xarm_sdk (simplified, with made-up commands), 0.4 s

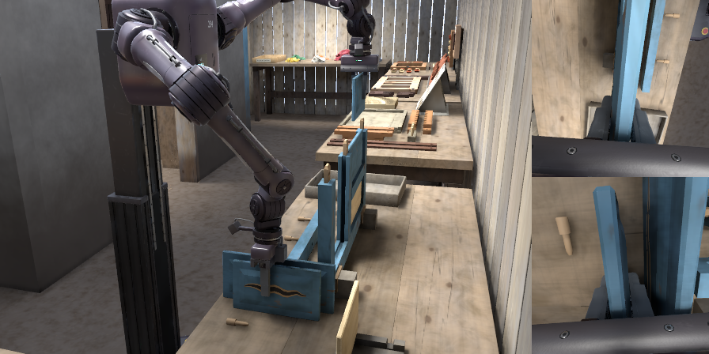R 371 -234 63, 1 -11 -99, 0 99 -11, 18. L 499 332 448, 0 0 -100, -100 0 0, 18. Base. Camera 725 -1276 692, -30 90 -30, 95 31 -3
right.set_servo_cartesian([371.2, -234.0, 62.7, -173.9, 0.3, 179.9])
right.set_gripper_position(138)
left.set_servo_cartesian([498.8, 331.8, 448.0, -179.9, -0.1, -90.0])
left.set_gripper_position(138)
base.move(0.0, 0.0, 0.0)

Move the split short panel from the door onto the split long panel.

right.set_servo_cartesian([371.1, -234.1, 62.4, -174.0, 0.4, 179.8])
right.set_gripper_position(254)
left.set_servo_cartesian([499.2, 331.8, 448.5, -179.9, 0.0, -90.0])
left.set_gripper_position(1)
base.move(0.0, 0.1, 0.0)
